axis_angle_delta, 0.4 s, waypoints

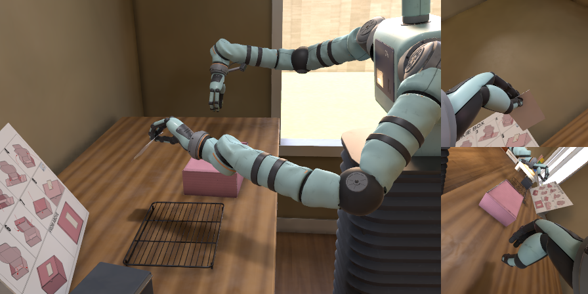R 566 -320 939, 0 0 -100, 27 96 0, 25, tips 12 21 104, 18 58 105, 3 58 105. L 666 180 1012, 80 -41 -45, -46 8 -89, 0, tips 13 -37 103, 18 -43 105, 3 -44 105. Base. Camera 415 1172 1378, 9 -93 -37, -100 -9 -3

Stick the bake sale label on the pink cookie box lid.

right position: 0.0 -0.1 -0.1; gripper: 2.5; thumb: 0.1 0.0 0.0; index: 0.0 0.0 0.0; middle: 0.0 0.0 0.0
left position: -5.4 -15.1 0.0; rotation: -0.56 0.18 0.81 5.8; thumb: 0.7 -3.0 -1.9; index: -0.3 2.6 -1.6; middle: 0.1 1.2 -0.7
base: 0.0 0.0 0.0
